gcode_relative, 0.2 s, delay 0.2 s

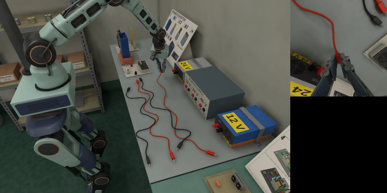R 610 265 73, 14 22 -97, -83 55 0, 12. Base. Camera 267 -780 731, 16 76 -63, 96 -25 -7

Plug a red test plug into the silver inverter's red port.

G91 G1 X1.4 Y0.7 Z-0.8 A-0.1 B-0.5 C-8.4 S0.0
